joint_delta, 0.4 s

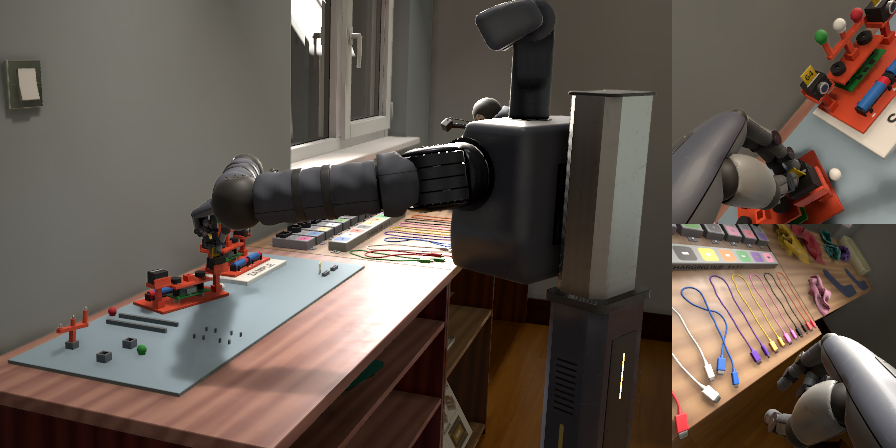R joints 64 66 -45 93 47 -92 48, 572 -498 211, -4 -8 -100, 81 -59 1, 13, tips 15 27 124, 15 66 126, 7 44 74, -10 40 66, -22 39 60. L joints 77 45 -78 87 49 -65 54, 679 257 118, 8 0 -100, -99 -12 -8, 0, tips 15 -42 124, 24 -53 125, 6 -53 125, -10 -42 56, -22 -42 51. Torso joints 607. Base. Camera -817 1217 551, 73 -65 -21, -66 -75 2

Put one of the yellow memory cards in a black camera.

R501498499498499500499499t500500500i500500500m500500500r500500500l500500500 L488499498496491511504500t503477490i497510496m499511494r500500500l501500500
